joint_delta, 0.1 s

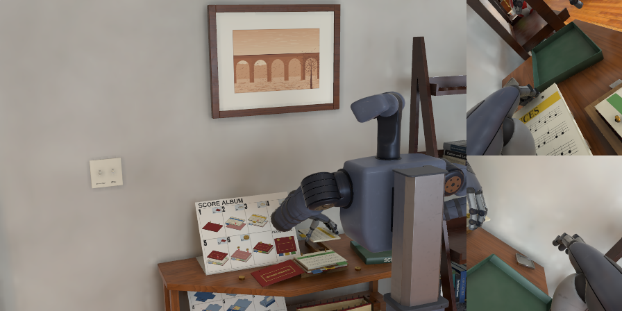R joints 15 73 -60 134 -29 -60 98, 454 -280 132, 53 -2 -85, 85 -4 53, 96, tips 15 -36 107, 21 130 107, 4 130 108, -13 131 105, -31 124 84. L joints 56 5 -53 51 79 -70 -62, 593 -43 71, -3 -6 -100, 0 100 -6, 96, tips 16 27 114, 21 -114 119, 4 -113 123, -12 -115 117, -28 -106 101. Torso joints 729. Base. Camera -1315 901 886, 94 -27 -20, -28 -96 -3

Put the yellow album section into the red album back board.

R499500500502499498500500t500501501i500499501m500500500r500497502l501499502 L476528492580476516562500t499499501i500510504m500508502r500501500l500500500 B500500500
